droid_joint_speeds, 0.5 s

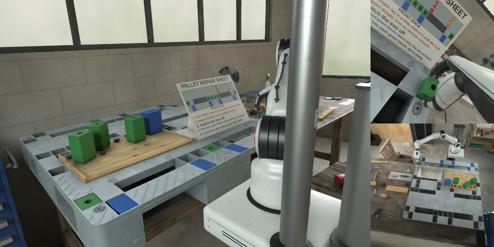R joints 67 48 58 18 74 -104, 466 -622 1031, 1 -2 -100, 100 2 1, 65, tips 21 22 177, 34 109 178, 9 109 177, -14 61 79, -31 59 72. Torso joints 573. Base. Camera -249 589 1396, 73 -62 -28, -66 -75 -6

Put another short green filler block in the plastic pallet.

[0.00, 0.04, 0.06, 0.07, -0.09, -0.04, 0.50, -0.002, -0.049, 0.008, 0.002, 0.028, 0.004, 0.001, 0.024, 0.006, 0.000, 0.000, 0.000, 0.000, 0.000, 0.000, 0.000, 0.000, 0.000, 0.000]
